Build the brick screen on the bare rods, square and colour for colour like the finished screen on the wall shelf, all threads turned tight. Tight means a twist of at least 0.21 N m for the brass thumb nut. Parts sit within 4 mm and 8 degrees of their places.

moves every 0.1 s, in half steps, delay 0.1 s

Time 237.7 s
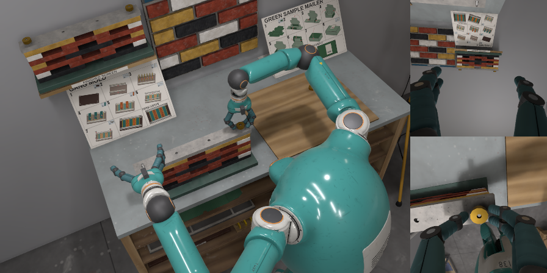C550 R503804516501600499596499529035t500473645i512525647m488526646e567755552 L425743433460525588409500459126t500575645i512426647m488426647e488746320

Ri500495500
R502500501500502500500t500504500m500496500
R502500501500504500500t500504500i500495500m500496500
R500500500500504500500t500502500i500495500m500496500
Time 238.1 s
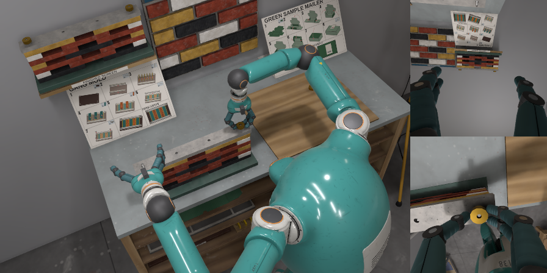C550 R504804516501600499596499528028t500477645i512521647m488522646e567755552 L425743433460525588409500459126t500575645i512426647m488426647e488746320

R500500500500506500500t500499500i500495500m500496500
R500500500500510500500t500501500i500499500m500500501
R500500500500516500500t500514495i500491496m500491497
R500500500500528500500t500527488i500482492m500482492
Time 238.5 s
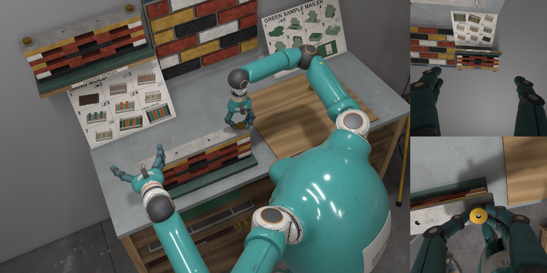C550 R504804516501600499597499523026t500477646i512518647m488520647e568755552 L425743433460525588409500459126t500575645i512426647m488426647e488746320

R500500500500564500500t500534482i500475488m500474488
R501498498500598500500m500476489
R501498498500614500500i500475489e504480495
R501498498500616500500t500529485i500477490m500479491
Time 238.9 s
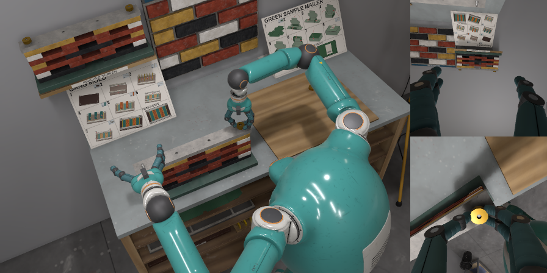C550 R503804516501600499598499479020t500480645i512517646m488518646e568754552 L425743433460525588409500459126t500575645i512426647m488426647e488746320

R501498498500618500500t500531483i500475489m500476489
R501498498500618500500e506480496
R501498498499620502500
R501498498499618502500
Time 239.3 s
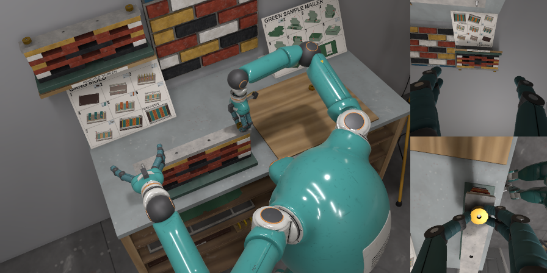C550 R504804516501600499548498412020t500480644i512517646m488518646e569750551 L425743433460525588409500459126t500575645i512426647m488426647e488746320

R501498498500618500500t500529486i500478491m500479491e504478495
R501498498500618500500t500532483i500475489m500476489
R501498498500618500500
R501498498500618500500t500529486i500478491m500479491e503478493
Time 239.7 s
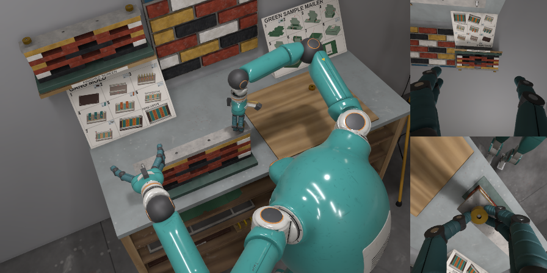C550 R504804516501600499463500407020t500480644i512517646m488518646e570746550 L425743433460525588409500459126t500575645i512426647m488426647e488746320

R498498499500618500500t500531483i500475489m500476489
R498498499500618500500
R498498499499618502500t500527487i500479491m500480492e506478492
R498498499499618502500t500526488i500480492m500481492
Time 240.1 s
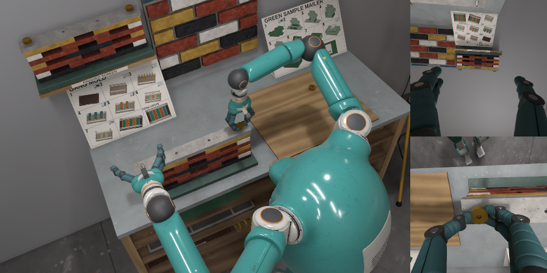C550 R504804516502600499405501468020t500480644i512517646m488518646e570743549 L425743433460525588409500459126t500575645i512426647m488426647e488746320

R498498499500618500500t500529486i500478491m500479491
R499498502500618500500t500526488i500480492m500481492e502478490
R499498502500618500500t500529486i500477490m500478491
R499498502500618500500t500526488i500480492m500481493
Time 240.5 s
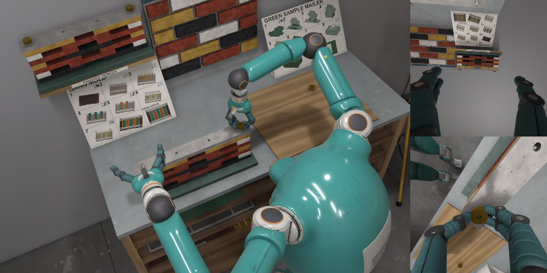C550 R504804516501600499415502552020t500480645i512517646m488518646e571738547 L425743433460525588409500459126t500575645i512426647m488426647e488746320

R499498502500618500500t500529485i500477490m500479491e501476487
R499498502500618500500t500532483i500475489m500476489
R499498502500618500500
R499496502500618500500e500476485
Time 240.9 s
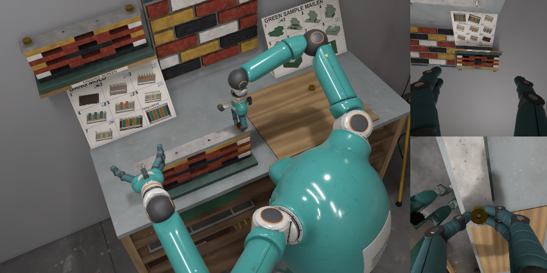C550 R504804515501600499485501599020t500480645i512517646m488518646e571733545 L425743433460525588409500459126t500575645i512426647m488426647e488746320

R501496503500618500500
R501496503500612500500
R501498503500570500500e502484490
hold
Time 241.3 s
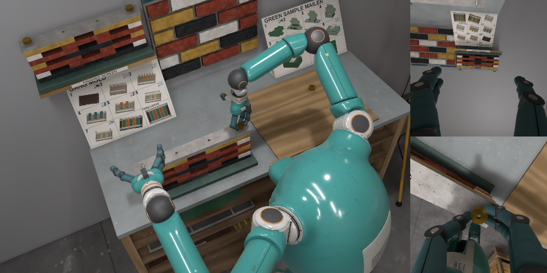C550 R504804515501600499564500577020t500480645i512517646m488517646e571729542 L425743433460525588409500459126t500575645i512426647m488426647e488746320

R501496503
R501496503500500500500
hold
R500500500
hold
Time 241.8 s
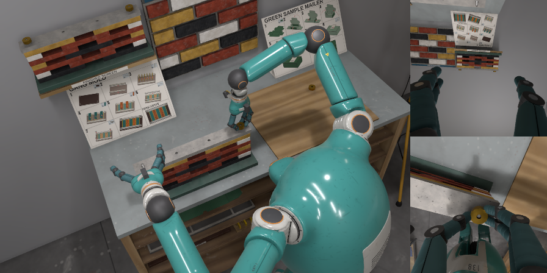C550 R503805515501600499573500568020t500480645i512517646m488518646e572728541 L425743433460525588409500459126t500575645i512426647m488426647e488746320

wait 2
R501498503t500527487i500479491m500479491
R501496503500496500500t500512496i500491497m500491497
R501496503500482500500t500499500i500501500m500501500
R501498503500464500500t500498500i500502500m500502500
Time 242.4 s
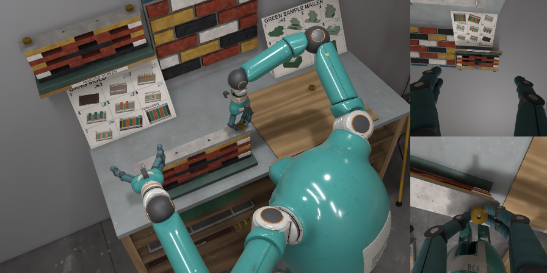C550 R504804515501600499572500569020t500480645i512517646m488518646e571728541 L425743433460525588409500459126t500575645i512426647m488426647e488746320

R501498503500430500500t500498500i500503500m500503500
R500498500500400500500t500498500i500504500m500504500e499520513
R500500500500386500500t500497500i500506500m500505500
R502500501500382500500t500496499i500505500e499522513
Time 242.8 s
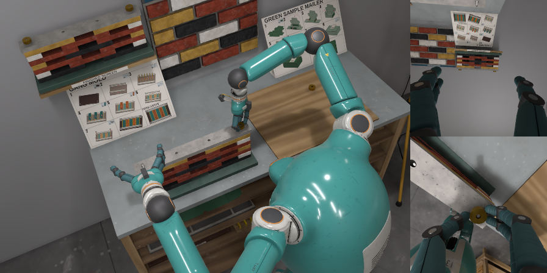C550 R503804516501600499532501595028t500476645i512520646m488521646e571731543 L425743433460525588409500459126t500575645i512426647m488426647e488746320

R502500501500382500500t500498500m500503500
R501500498500382500500i500502500
R499502497500382500500e496520509
R498502499502382501500
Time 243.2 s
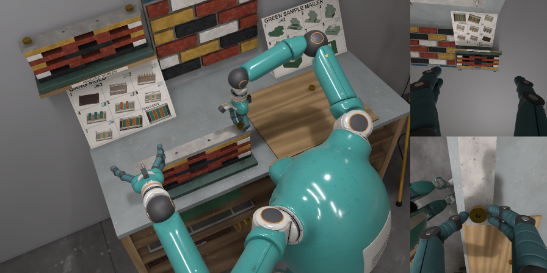C550 R504804516501600499448502585035t500473645i512525646m488525646e571736546 L425743433460525588409500459126t500575645i512426647m488426647e488746320

R500500500502382501500
R502500501500382500500e497518507
R500500500500382500500
R500500500500382500500
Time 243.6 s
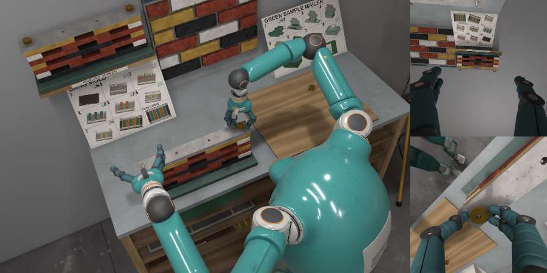C550 R504804516501600499401501515035t500473645i512525646m488525646e571740548 L425743433460525588409500459126t500575645i512426647m488426647e488746320

R500500500501382498500e495518507
R500500500501382498500
R498500499500384500500
R500500500500382500500e498516506
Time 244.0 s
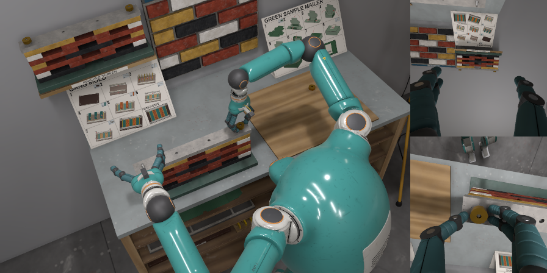C550 R504804516501600499425500433035t500473645i512525646m488525646e570745550 L425743433460525588409500459126t500575645i512426647m488426647e488746320

R500500500500382500500
R501500498500382500500
R501500498500382500500e497516503
R500500500502382501500
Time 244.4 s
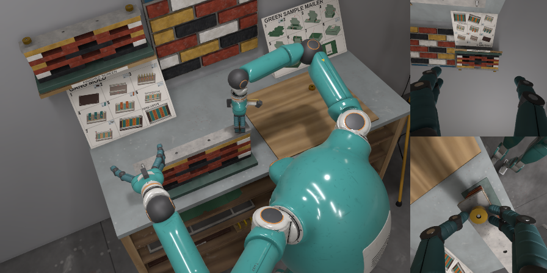C550 R504804516501600498502498400035t500473645i512525646m488525646e569749551 L425743433460525588409500459126t500575645i512426647m488426647e488746320

R498500499500382500500
R500502500501382498500e494516504
R500500500500382500500
R500500500500382500500
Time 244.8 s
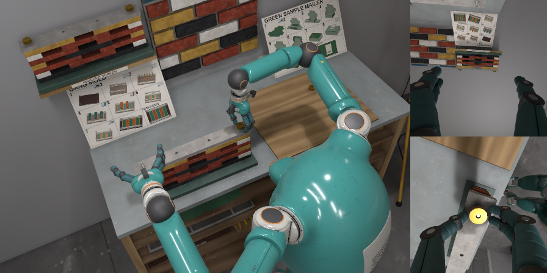C550 R504804516501600499578498438035t500473645i512525646m488525646e568752551 L425743433460525588409500459126t500575645i512426647m488426647e488746320

R500500500500382500500e497514503
R500500500500390500500
R500500500500430500500
hold
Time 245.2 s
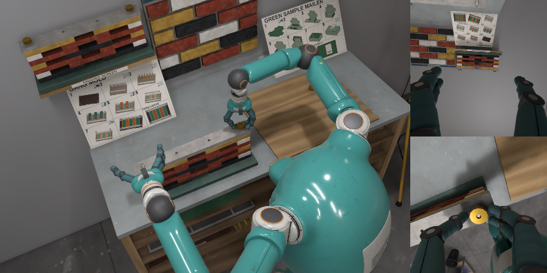C550 R504804516501600499598499517035t500473645i512525646m488525646e567756552 L425743433460525588409500459126t500575645i512426647m488426647e488746320

hold
R501498498500500500500
Rt500504500i500496500m500497500
Rt500505500m500496500
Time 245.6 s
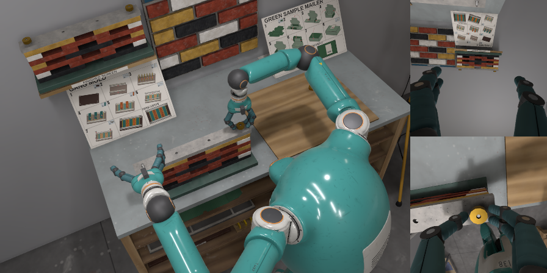C550 R504804516501600499596499529035t500473645i512525646m488525646e567756552 L425743433460525588409500459126t500575645i512426647m488426647e488746320

R500500500500502500500i500496500
R500500500500504500500t500499500i500496500m500496500
R500500500500506500500t500499500i500496500m500496500
R500500500500508500500i500496500m500496500
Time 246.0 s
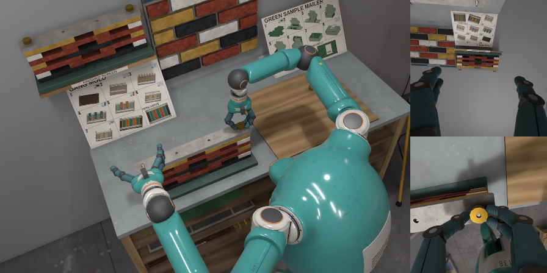C550 R504804516501600499596499528028t500476646i512521646m488521646e567756552 L425743433460525588409500459126t500575645i512426647m488426647e488746320

R499498502500510500500i500496500m500496500
R499498502500516500500i500501500m500499500
R500500500500528500500t500513496i500491497m500492497
R498500499500562500500t500525490i500482493m500482493e503488497
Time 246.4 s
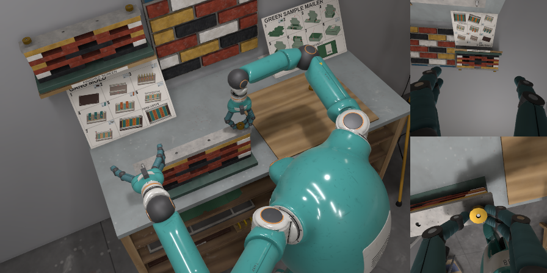C550 R504804516501600499598499520026t500475646i512519647m488519647e567756552 L425743433460525588409500459126t500575645i512426647m488426647e488746320

R498500499500596500500t500529486i500478490m500478490
R500500500502614501500t500521491i500483493m500482493
R500500500500618500500t500522491i500482493m500481493e505480498
R500498500500618500500
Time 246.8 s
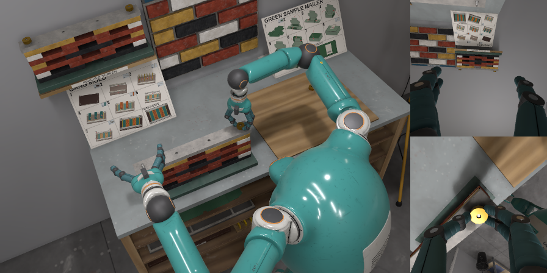C550 R504804516501600499591498459020t500480644i512517646m488517646e568754552 L425743433460525588409500459126t500575645i512426647m488426647e488746320

R500498500500618500500
R500498500500618500500e506482496
R500500500500618500500
R500500500500618500500
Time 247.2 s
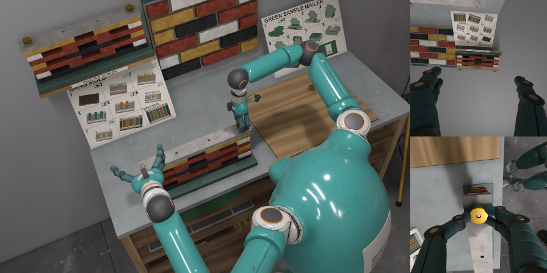C550 R504804516501600499527498404021t500479645i512517646m488517646e569749551 L425743433460525588409500459126t500575645i512426647m488426647e488746320

R500498500500618500500e505480493
R500500500500618500500
R500500500500618500500
R500500500500618500500e505478493
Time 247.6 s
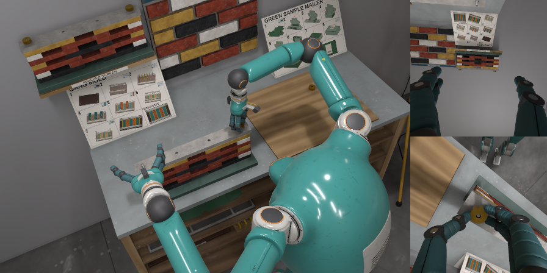C550 R504804516501600499444500417021t500479645i512517646m488517646e570746550 L425742433460524588409500459126t500575645i512426647m488426647e488746320

R500498500500618500500
R500498500500618500500
R500498500500618500500e503480493
R500498500500618500500
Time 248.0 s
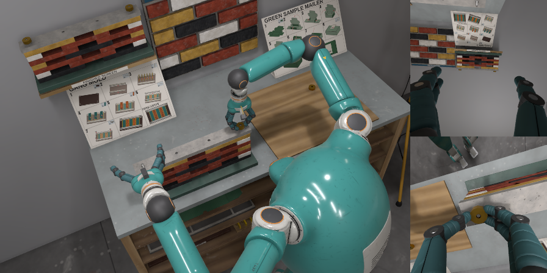C550 R504804516501600499401501490021t500479645i512517646m488517646e570742548 L425743433460525588409500459126t500575645i512426647m488426647e488746320

R500498500500618500500e504476491
R500498500500618500500
R500498500500618500500
R500498500500620500500e505478489
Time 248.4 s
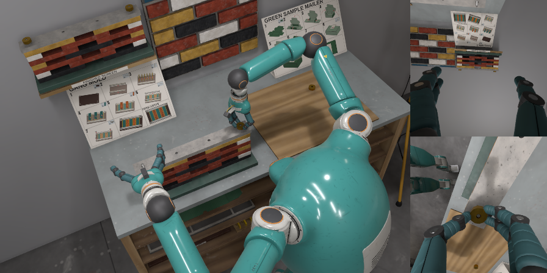C550 R504804516501600499428502569021t500479645i512516646m488517646e571737546 L425743433460525588409500459126t500575645i512426647m488426647e488746320

R500498500500618500500
R499498502502618501500e504474486
R499498502499618502500
R499498502499618502500t500524489i500482492m500481492e502476486
